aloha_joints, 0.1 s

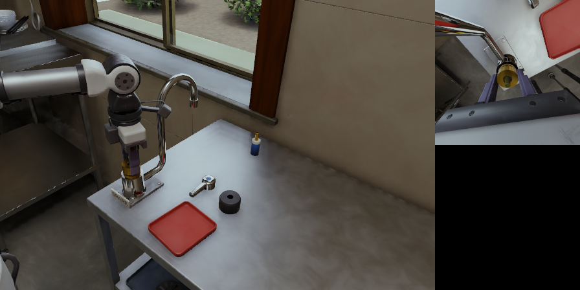R joints -93 109 84 111 70 89 -6, 607 256 93, -1 0 -100, -23 -97 0, 41. Torso joints 532. Base. Camera 306 -305 584, 60 56 -57, 71 -70 5
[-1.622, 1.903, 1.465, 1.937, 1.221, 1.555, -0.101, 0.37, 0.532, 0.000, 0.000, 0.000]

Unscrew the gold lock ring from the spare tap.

[-1.625, 1.916, 1.473, 1.939, 1.211, 1.542, -0.202, 0.47, 0.532, 0.000, 0.000, 0.000]
